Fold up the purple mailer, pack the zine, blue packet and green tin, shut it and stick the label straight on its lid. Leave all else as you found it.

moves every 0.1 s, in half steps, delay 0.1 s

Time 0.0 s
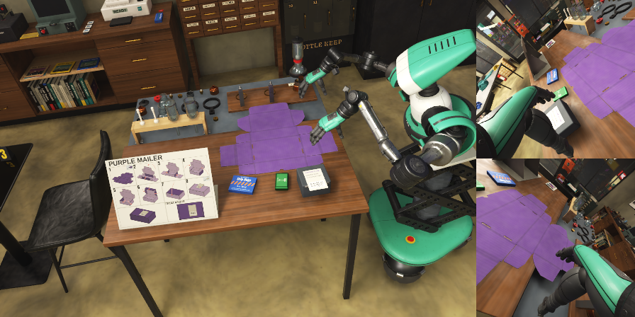C542 R563783658499600500400499498096t515488623i521606624m504606625r487607622l472604602e643776710 L563769556500600499600500502096t515512623i521394624m504394625r487393622l472396602e620753485

hold
R502494499 L502494499
R503482500e506482501 L503482500e497502507
R503468500e510464500 L503468500501500502500e498496511
R503454500500500503500e514448499 L506456501e505480511
R504450499e510446497 L504450499498500501500e507472513
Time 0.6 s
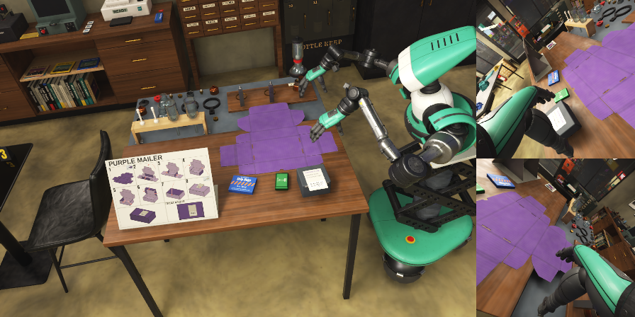C542 R563778658499600500400499498096t515488623i521606624m504606625r487607622l472604602e643773710 L563764556499600500600501502096t515512623i521394624m504394625r487393622l472396602e620753486

R503442500e506444495 L502442499e504466516
R500446500e505448494 L500446500e505466514
R498454501e506450495 L500454500e510466510
R500460500e509450496 L500458500e510466507
R500458500e510450497 L500458500e510464507
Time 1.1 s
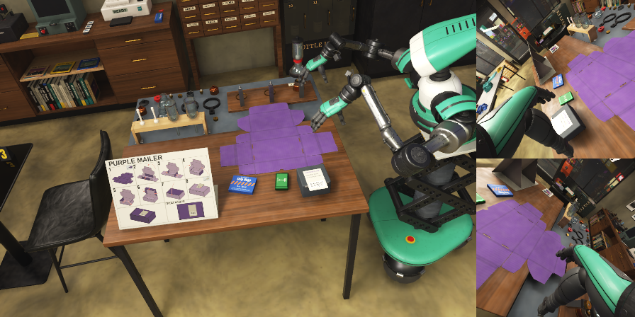C542 R564764658499600500400499498096t515488623i521606624m504606625r487607622l472604602e645759709 L564750556499600499600501502096t515512623i521394624m504394625r487393622l472396602e621744490

R502458499e509452496 L500458500e510464507
R500458500e509452496 L501458502e510464507
R500458500e508452497 L498458501e510464507
R500460500e506454495 L498460501e509466509
R500460500e506454495 L500460500e509468509
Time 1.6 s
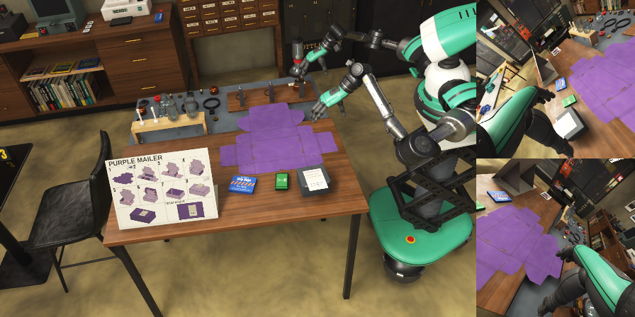C542 R564753658498600500400498498096t515488623i521606624m504606625r487607622l472604602e647746708 L564739556499600499600501502096t515512623i521394624m504394625r487393622l472396602e624734492

R500458500e506450495 L499458498e509466509
R500458500e505450497 L499458498e507468510
R500462500e505454497 L500462500e505472511
R498464501e505456497 L498466501e505476511
R497470500e506456498 L497470500e505476511
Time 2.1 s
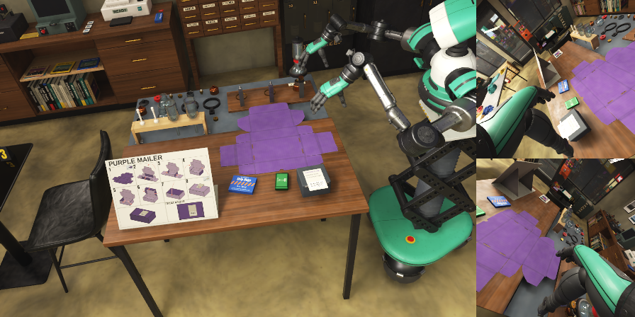C542 R564743658499600500400499498096t515488623i521606624m504606625r487607622l472604602e649734707 L564728556499600499600501502096t515512623i521394624m504394625r487393622l472396602e626726495

R497480500e506462498 L497478500502500499500e507484510
R500490500502500499500e504478499 Le503500510
R500498500
R500502500499500498500
hold
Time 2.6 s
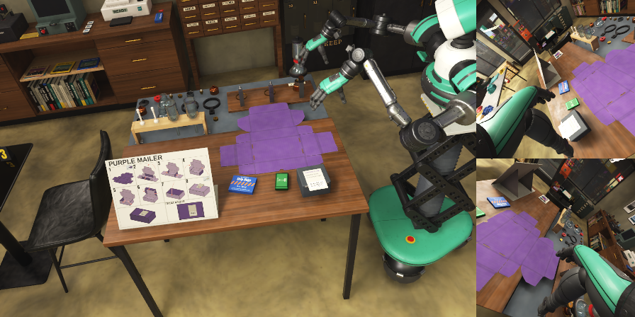C542 R563740658499600500400499497096t515488623i521606624m504606625r487607622l472604602e650726706 L563725556500600500600500502096t515512623i521394624m504394625r487393622l472396602e627724497

R500496500
hold
R502498496498500501500
R502502486493500500500
R501506470484498499500
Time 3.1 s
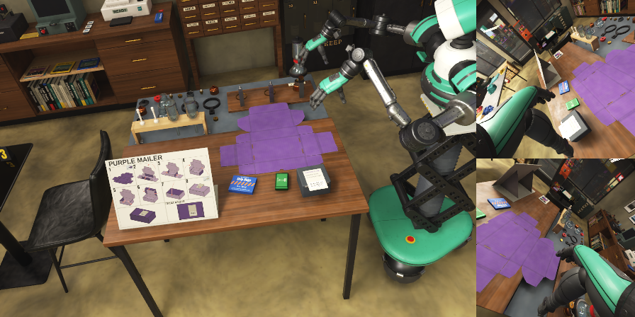C542 R563740658499600499400499498096t515488623i521606624m504606625r487607622l472604602e650726706 L563725556500600500600500502096t515512623i521394624m504394625r487393622l472396602e627724497

R499510451473498497500
R501512433462500495500e498510497
R504510416451500493500e498510497
R509506403441502490500e500516497
R513500392430504484500e502522496
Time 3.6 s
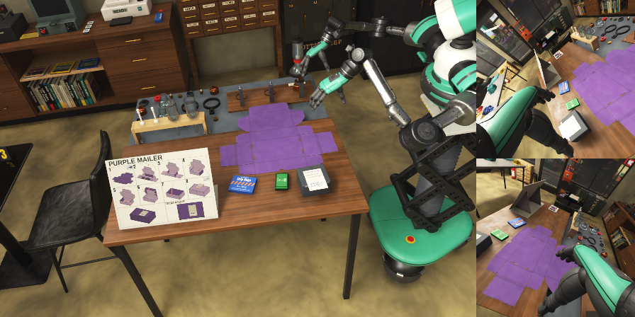C542 R564742640504594467400503496096t515488623i521606624m504606625r487607622l472604602e649729705 L563725556500600500600500502096t515512623i521394624m504394625r487393622l472396602e627724497

R517488387418508478500e500524493
R517472387409512469500e503530493
R516458395399516459500e504534492
R511442409392520449500e506534491
R500434431386524437500e507536490
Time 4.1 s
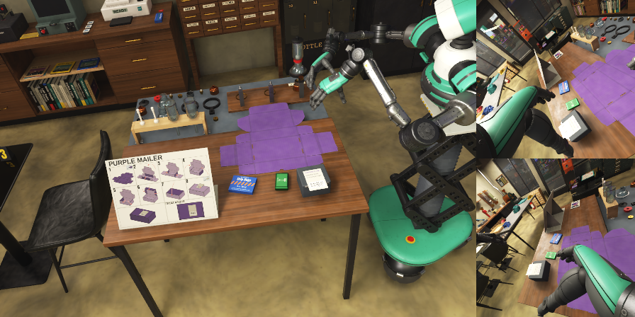C542 R568734609516540410404527495096t515488623i521606624m504606625r487607622l472604602e649736703 L563725556500600500600500502096t515512623i521394624m504394625r487393622l472396602e627724497

R485430459382528425500e509538489
R466440490379530414500e511542487
R446456521377532408500e512542486
R429474546376532402500e511544485
R420482560372530400500
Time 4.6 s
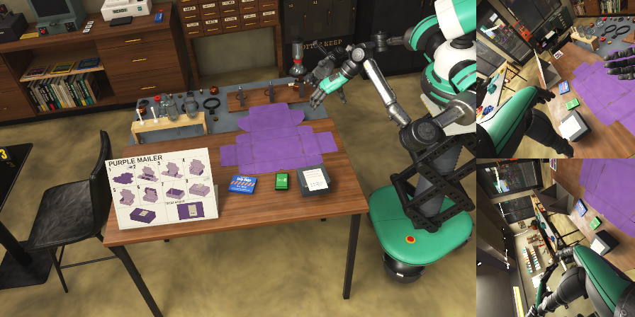C542 R559716606481438424437567461096t515488623i521606624m504606625r487607622l472604602e652746700 L563725556500600500600500502096t515512623i521394624m504394625r487393622l472396602e627723497

R420490560370528404500
R425506556369524407500
R436536548370522408500e479526464
R451566538373522409500e479522464
R470588519377522411500e479520464
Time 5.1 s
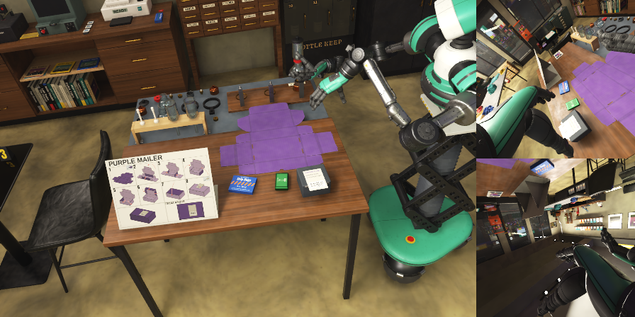C542 R537719624414451515470524408096t515488623i521606624m504606625r487607622l472604602e649754693 L563725556500600500600500502096t515512623i521394624m504394625r487393622l472396602e627723497

R488604501384524414500e479522461
R508610484393526417500e480520462
R529608469403528420500e482516464
R544602459414530421500e483514466
R557592452425530426500e485512466
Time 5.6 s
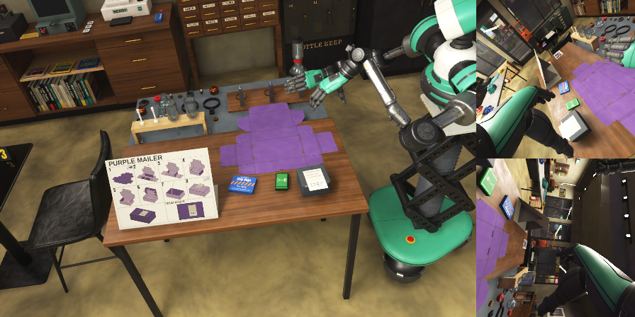C542 R538751622422551536444467425096t515488623i521606624m504606625r487607622l472604602e644759683 L563725556500600500600500502096t515512623i521394624m504394625r487393622l472396602e627724497

R565580451437530429500e487512468
R568564451449528436500e489510471
R566552455459526443500e489508474
R562538460467524450500e491506477
R557530466476520456500e493506480
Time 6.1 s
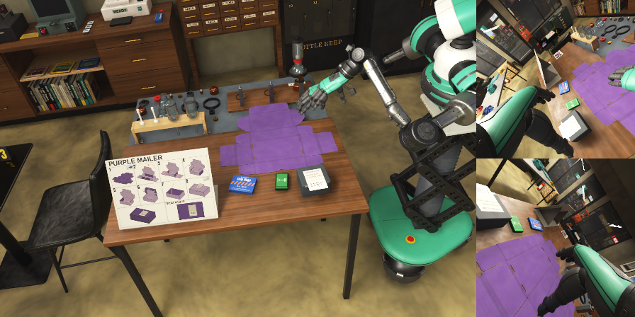C542 R557771608473596511411480458096t515488623i521606624m504606625r487607622l472604602e641762675 L563725556500600500600500502096t515512623i521394624m504394625r487393622l472396602e627723497

R549520475483516466500e494504485
R539514482489512474500e496502488
R525508487493508483500e497502492
R514502492496504491500
hold
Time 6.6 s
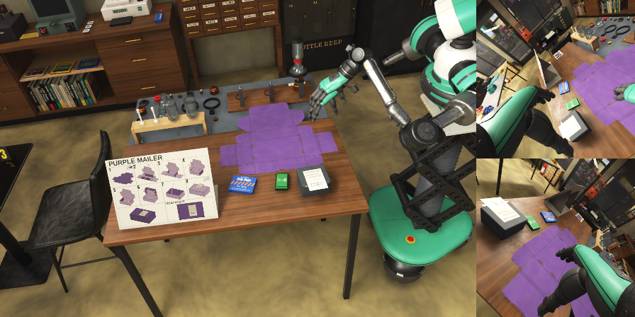C542 R568776602498600500404498471096t515488623i521606624m504606625r487607622l472604602e639763672 L563725556500600500600500502096t515512623i521394624m504394625r487393622l472396602e627723497

hold
hold
B502500498
R500500500 B507502493
B513503487
B519505481
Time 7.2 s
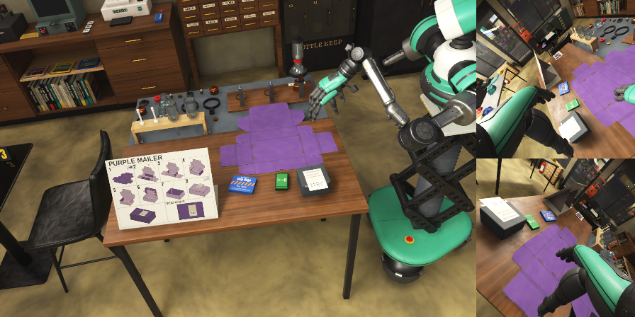C542 R567775604499600500404498472096t515488623i521606624m504606625r487607622l472604602e639764672 L562724558499600500600501501096t515512623i521394624m504394625r487393622l472396602e625723497

B525505476
B531507471
B535507467
B537508464
B539508462
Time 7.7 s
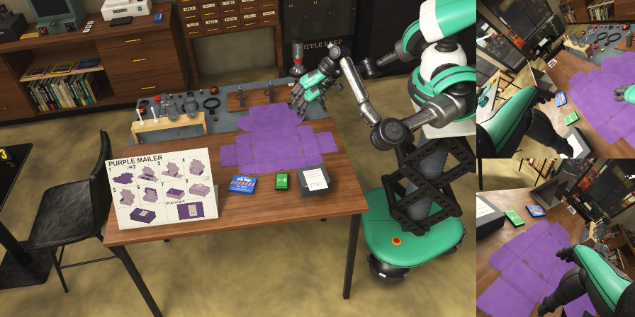C542 R554776613499600500402499482096t515488623i521606624m504606625r487607622l472604602e633764673 L544725568500600500600500491096t515512623i521394624m504394625r487393622l472396602e603724501

B540508461
B540508461
B539508462
B537508464
B534507467
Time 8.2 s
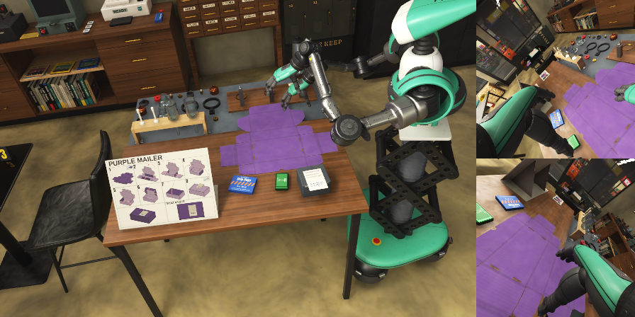C542 R538776629499600500400499496096t515488623i521606624m504606625r487607622l472604602e625764678 L521725586500600500597500477096t515512623i521394624m504394625r487393622l472396602e571723511

B529506472
B524505477
B519504482
B513503487
B506502493
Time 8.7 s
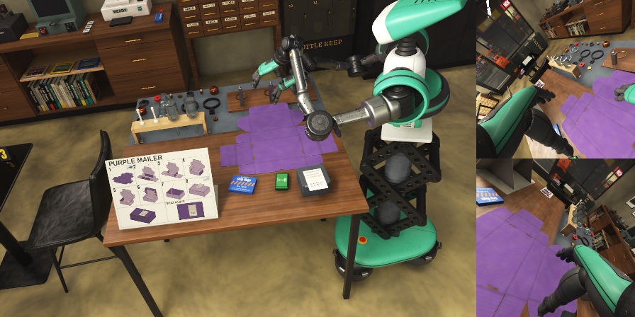C542 R528776640499600500400499504096t515488623i521606624m504606625r487607622l472604602e619764681 L508725599500600500595500468096t515512623i521394624m504394625r487393622l472396602e550723521

hold
R504496499500500500500
hold
hold
hold
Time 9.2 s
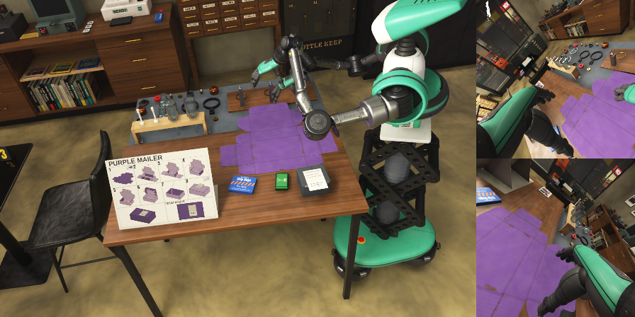C542 R529775641499600500400499505096t515488623i521606624m504606625r487607622l472604602e619763681 L508724599500600500595500468096t515512623i521394624m504394625r487393622l472396602e547723522

L500500458498496501500t500497501i500503501m500504500r500504500l500503502
L505498415498492501500t500496501i500505501m500505500r500505500
L508498391498490501500t500495501m500505500r500505500l500503502
L508500391498490501500t500495500i500506500m500505500r500505500l500504502
L505512398497490502500t500498500i500501500m500501500r500505500
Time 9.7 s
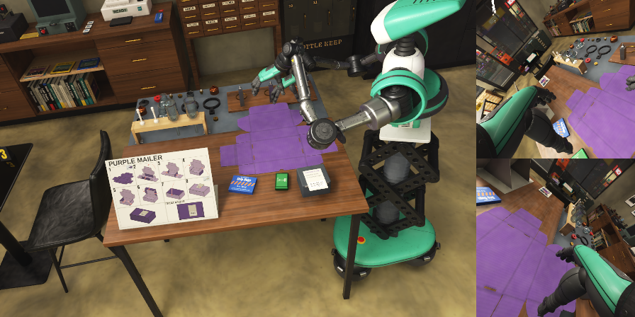C542 R528776641499600500400499505096t515488623i521606624m504606625r487607622l472604602e619764681 L509725582499600499596501473093t515507624i521400625m504399625r488399622l472399604e550725511

L504526406496490501500t500490502i500505501m500503500r500503500
L503544412497490500500t500498500i500501500l500499500e556506413
L505558418497492500500t500493501i500504500l500501500
L506572429497494500500t500487501i500506501m500503501
L505582445498494501500t500503499i500499500m500501500
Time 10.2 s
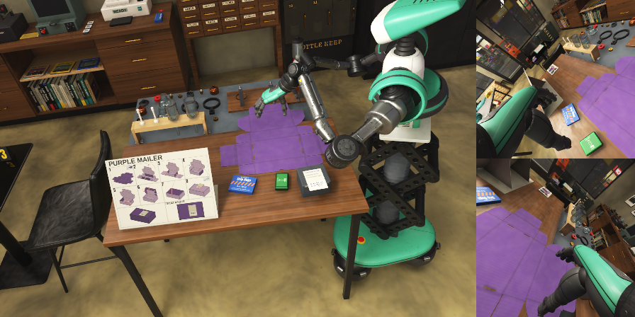C542 R528776641499600500400499505096t515488623i521606624m504606625r487607622l472604602e619763681 L510735559498600496598502481080t515499625i521405626m504403625r488402622l472403606e563727488

L503592463
L501598474
L502602479499498498500
L502602479500496500500
L504602478
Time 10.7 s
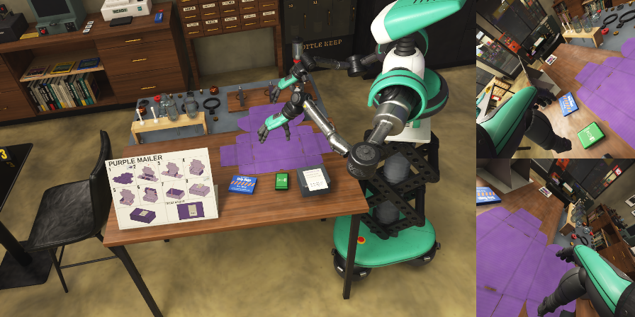C542 R528776641499600500400499505096t515488623i521606624m504606625r487607622l472604602e619763681 L510760550498600495599502484085t515503624i521404626m504404625r488402622l473406607e577726475

L502602476500498500500
L502602476
L502594479498498501500
L503560488
L502522496500498500500
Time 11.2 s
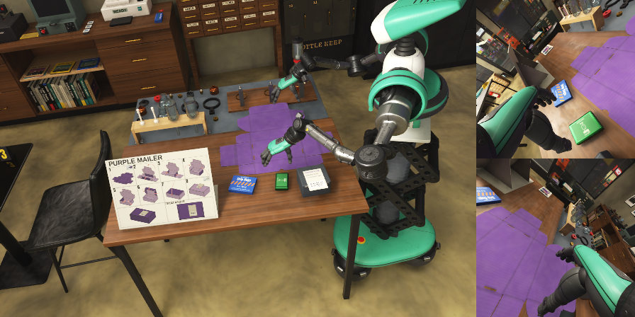C542 R528776641499600500400499505096t515488623i521606624m504606625r487607622l472604602e619763681 L511786544497600495599502486085t515503624i521404626m504403625r488402622l473406607e583727472

hold
hold
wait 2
Lt500501500i500498499m500499500
Lt500509499i500489496m500494499r500498499l499496498
Lt500520493i500478490m500486495r500488496l499491496
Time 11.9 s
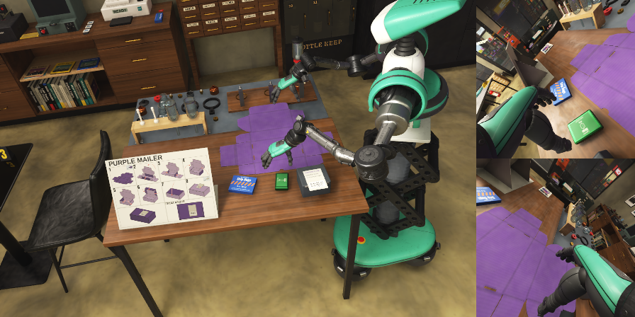C542 R528776641499600500400499505096t515488623i521606624m504606625r487607622l472604602e619763681 L511787544497600495599502486087t515504624i521402625m504403625r488402622l473406607e583727472

L500500500t501527486i500472484m500477489r500479492l498482490
Lt500522485i500481488m500477487r500477489l498476483
Lt497513489i500488491r500479487l498479482
Lt499505494m500489493
Lt500502497
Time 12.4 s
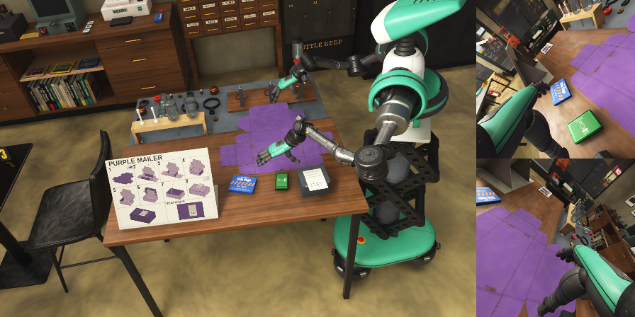C542 R528776641499600500400499505096t515488623i521606624m504606625r487607622l472604602e619763681 L511787544497600495599502486096t514535608i521372608m504375611r488373608l470380589e583727472

Ll499496495
L500502500t500495505i500506505m500506506r500506505l502506506
L501508502t500489510i500512510m500512510r500512510l502511511
L503512500500502500500t500489509i500512510m500513510r500512509l502512511
L503514500t500491507i500513509m500513509r500512508l500511508
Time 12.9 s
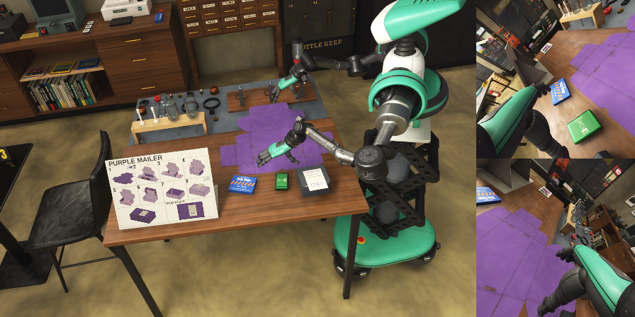C542 R528776641499600500400499505096t515488623i521606624m504606625r487607622l472604602e619763681 L511788544497600495599502486096t515529613i521378614m504379616r488378612l472386595e583728472

L502514499t500494503i500514508m500513507r500512507l500510507
L503514500t500495502i500514507m500513505r500511506l500509506
L503512500t500496502i500513505m500513503r500511504l500508505
L503512500501502502500t500494503i500511502m500511501r500510502l500506503
L503514500t500492504m500505500
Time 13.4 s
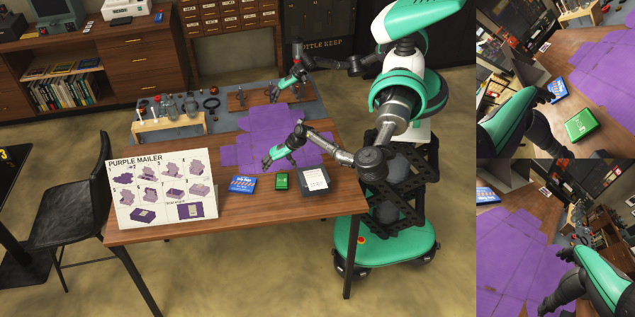C542 R528776641499600500400499505096t515488623i521606624m504606625r487607622l472604602e619763681 L511792544497600495599502485096t515519619i521399626m504399625r488396621l472401605e583728472

L503514500500502500500t500492504m500503500r500505500
L503514500t500490503r500503500
L503514500t500490502
L503514500t500499500i500502500m500502500r500501500
L503514500500502500500t500496502i500504501m500503500
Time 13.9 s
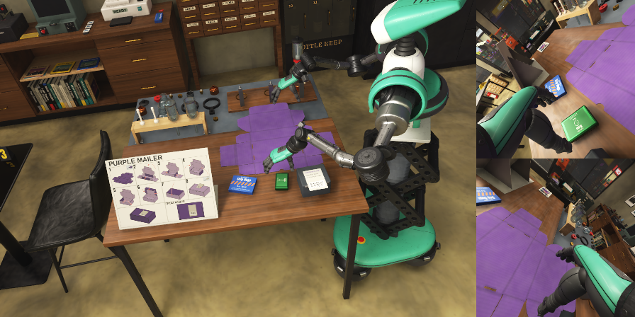C542 R528776641499600500400499505096t515488623i521606624m504606625r487607622l472604602e619763681 L512796544497600495599502484086t515505624i521404625m504404625r488403622l472403606e584730472

L503510500t500498500i500501500m500500499l500495498
Lt500492501i500501500m499500500l500499500
Lt500490501i500503500m500501500l500501501
Lt500501499i500498499m500499500l500497498
Lt500503499i500497500l500502501
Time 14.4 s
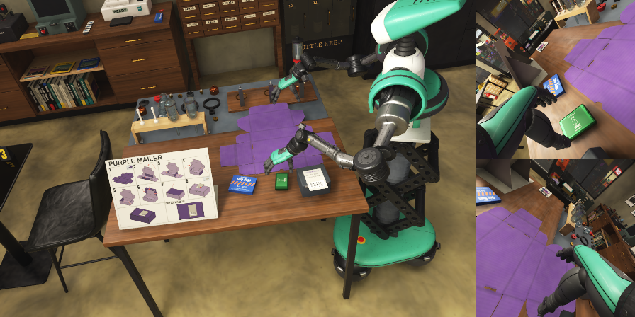C542 R528776641499600500400499505096t515488623i521606624m504606625r487607622l472604602e619763681 L512797544497600495599502483076t515497626i521408626m504405625r488403622l472402606e584730472

L500512500m500499500
L500536500
L503552500e495516506
L503550500
L500538500
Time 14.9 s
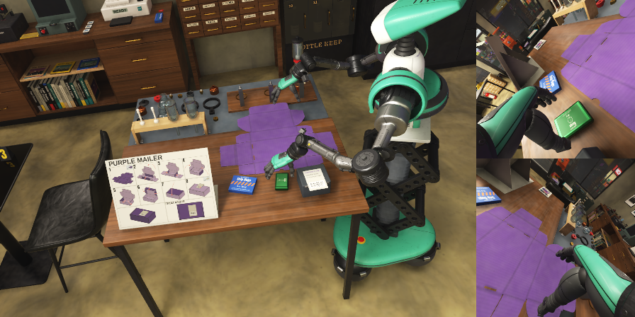C542 R528776641499600500400499505096t515488623i521606624m504606625r487607622l472604602e619763681 L513805544497600495599502483083t515502624i521404626m504404625r488403622l472403606e583732473

L500528500
L500516500
hold
L500502500
hold
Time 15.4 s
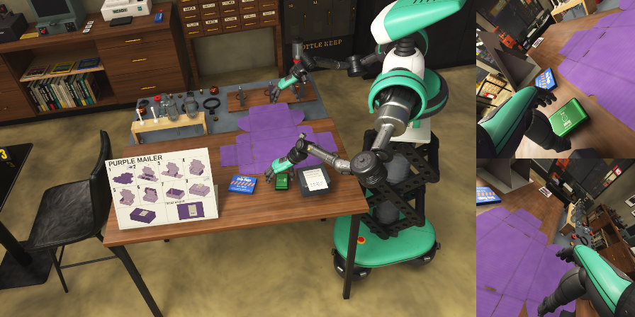C542 R528776641499600500400499505096t515488623i521606624m504606625r487607622l472604602e619764681 L512810544497600495599502483083t515502624i521404626m504404625r488403622l472403606e583735474

hold
L502502499
L502506499
L500508500
L500510500
L500510500
L500510500
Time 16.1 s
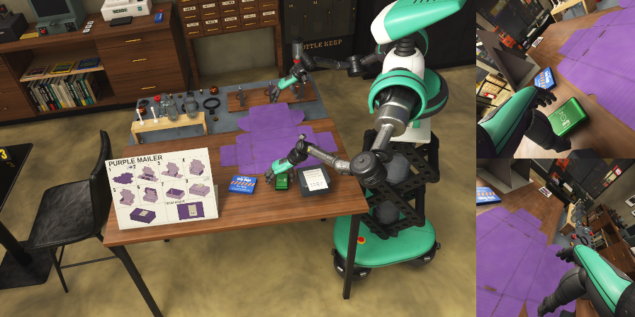C542 R528776641499600500400499505096t515488623i521606624m504606625r487607622l472604602e619764681 L512812544497600495599502483083t515502624i521404626m504404625r488403622l472403606e583736475

L500508500
L500510500
L500510500
L500510500
L500510500
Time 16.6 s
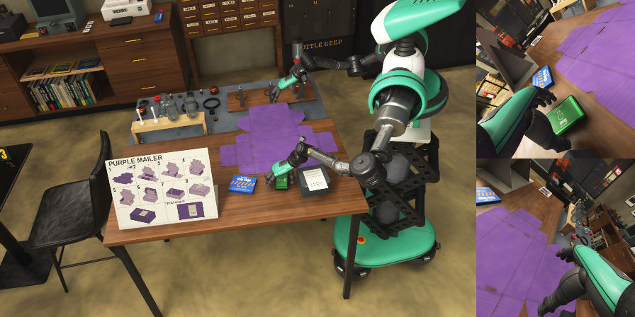C542 R528776641499600500400499505096t515488623i521606624m504606625r487607622l472604602e619764681 L512815544497600495599502483083t515502624i521404626m504404625r488403622l472403606e582737475

L501510502
L501508502
L500508500
L500510497
L502500499t501500500
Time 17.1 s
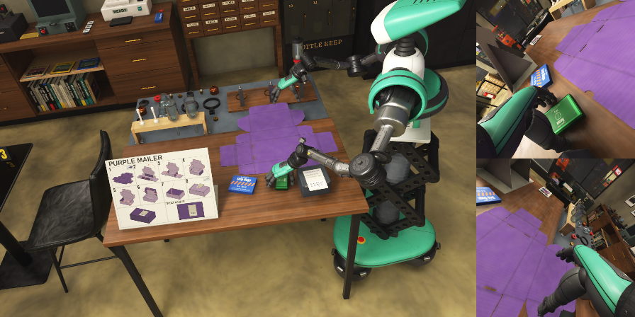C542 R528776641499600500400499505096t515488623i521606624m504606625r487607622l472604602e619764681 L512817544497600495599502483083t514502624i521404626m504404625r488403622l472403606e582739476

hold
hold
hold
hold
hold
L502494499t500495500i500502500m500504500r500503500l500503501
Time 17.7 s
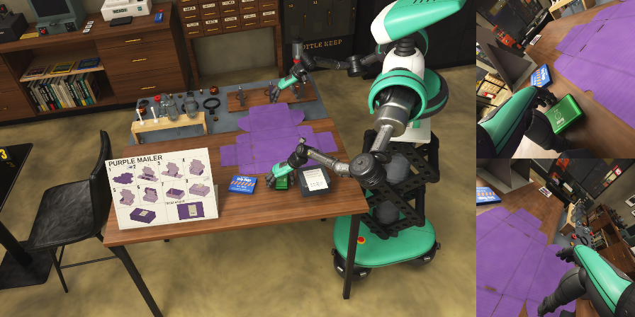C542 R528776641499600500400499505096t515488623i521606624m504606625r487607622l472604602e619764681 L512817544497600495599502483083t515502624i521404626m504404625r488403622l472403606e582739476

L502490499t500494500i500504500m500505500r500505500l501504502
Lt500494500m500505500
Lt500494500i500504500m500505500r500505500l500504502
Lt500494500i500504500m500505500r500505500l500509502
Lt499494500m500505500r500505500l500504501
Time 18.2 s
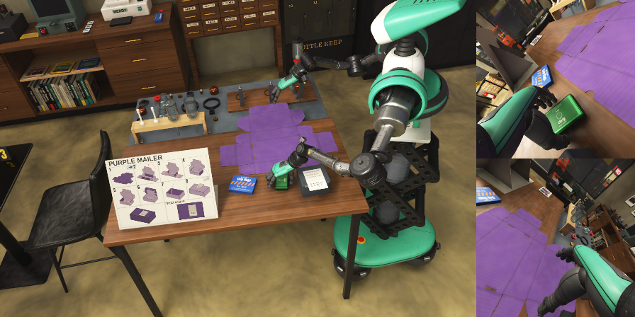C542 R528776641499600500400499505096t515488623i521606624m504606625r487607622l472604602e619764681 L513816544497600495599502483069t516494624i521409626m504411625r488410622l472408608e583738475

Lt499495500i500504500m500505500r500505500l500503500
Lt500495500i500504500m500505500r500505500l499499499
Lt500495500i500504500m500505500r500505500l499498499
Lt500496500i500504500m500505500r500505500l499497498
Lt500501500i500504500m500499500r500505500l499496498
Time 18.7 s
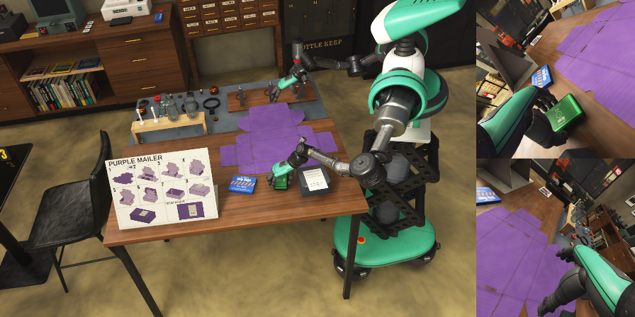C542 R528776641499600500400499505096t515488623i521606624m504606625r487607622l472604602e619764681 L513816544497600495599502483057t515488624i521415626m504418625r488418622l473418611e583738475

Li500504500m500499500r500505500l499496498
Li500505500r499500500l499492498
Lt500494500i500500499m500502500r499500500
Lt500489500i500501500m500503500r500501500
Lt501485499i500503500m500504500
